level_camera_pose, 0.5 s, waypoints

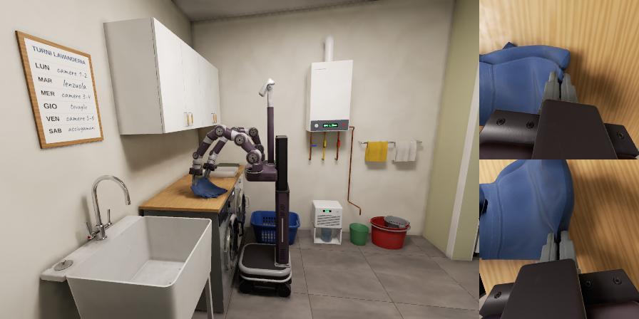R -308 497 1771, -29 81 -51, -93 -12 35, 8. L -371 502 1612, -16 98 -13, -93 -11 35, 7. Base. Camera 1484, -1 19 98, 100 3 0
R423624693471581449407488535008 L407626653484598487407489535007 B500500500

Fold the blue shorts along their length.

R431609690466580451407479531004 L417611650476596489407480532005
